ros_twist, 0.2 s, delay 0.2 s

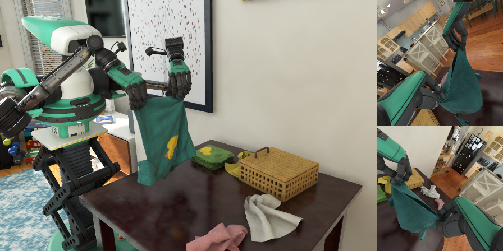R 516 -14 1116, -3 16 -99, 97 26 1, 0, tips 16 43 122, 21 56 125, 4 54 124, -13 51 122, -27 53 109. L 515 167 1112, 11 -9 -99, -76 64 -14, 0, tips 4 -58 115, 19 -43 120, 3 -64 128, -13 -51 122, -27 -53 109. Camera 1264 -603 1352, -63 71 -32, 75 66 -3

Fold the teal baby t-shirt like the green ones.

right_twist: {linear: {x: -0.130, y: 0.007, z: -0.024}, angular: {x: -0.04, y: 0.02, z: 0.05}}
right_gripper: {position: 0.000}
right_thumb: {thumb_x: 0.000, thumb_y: 0.000, thumb_z: 0.000}
right_index: {index_x: 0.000, index_y: 0.000, index_z: 0.000}
right_middle: {middle_x: 0.000, middle_y: 0.000, middle_z: 0.000}
right_ring: {ring_x: 0.000, ring_y: 0.000, ring_z: 0.000}
right_little: {little_x: 0.000, little_y: 0.000, little_z: 0.000}
left_twist: {linear: {x: -0.131, y: 0.008, z: -0.023}, angular: {x: 0.00, y: 0.00, z: 0.00}}
left_gripper: {position: 0.000}
left_thumb: {thumb_x: 0.000, thumb_y: 0.000, thumb_z: 0.000}
left_index: {index_x: 0.000, index_y: 0.000, index_z: 0.000}
left_middle: {middle_x: 0.000, middle_y: 0.000, middle_z: 0.000}
left_ring: {ring_x: 0.000, ring_y: 0.000, ring_z: 0.000}
left_little: {little_x: 0.000, little_y: 0.000, little_z: 0.000}
